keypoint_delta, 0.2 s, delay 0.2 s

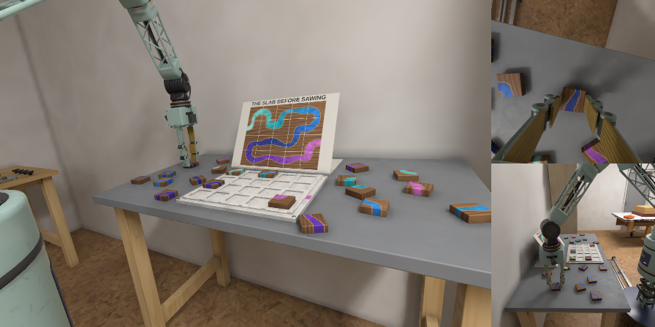R -285 247 1122, 0 100 0, 42 0 91, 50. Base. Camera 1102, -3 25 97, 99 11 0

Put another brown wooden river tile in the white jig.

R516458475492499516508499484
